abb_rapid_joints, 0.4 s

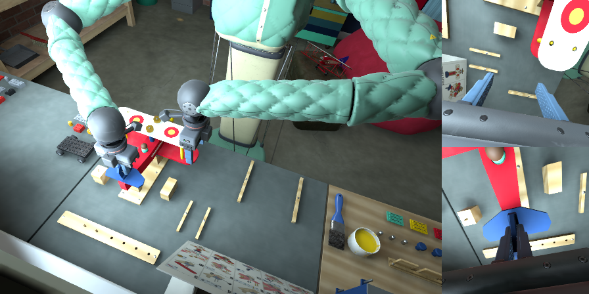R joints 59 42 -74 100 66 -88 55, 765 -194 169, 0 -1 -100, -1 100 -1, 7. L joints 87 29 -107 112 -100 74 -5, 652 0 241, 0 0 -100, -100 0 0, 74. Torso joints 841. Base. Camera 1080 187 854, -60 -15 -78, -35 93 9
T_ROB_R: MoveAbsJ [58.9,42.2,-74.5,99.9,65.6,-87.8,54.7], vmax, fine, tool0;
T_ROB_R: g_MoveTo 7.1;
T_ROB_L: MoveAbsJ [87.2,29.1,-106.6,112.2,-100.0,74.5,-5.0], vmax, fine, tool0;
T_ROB_L: g_MoveTo 74.3;
Set_torso [840.8];
Set_base [0.0,0.0,0.0];

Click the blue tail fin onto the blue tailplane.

T_ROB_R: MoveAbsJ [58.6,42.1,-74.6,99.6,65.3,-87.5,54.5], vmax, fine, tool0;
T_ROB_R: g_MoveTo 0.2;
Set_base [0.0,0.1,0.0];
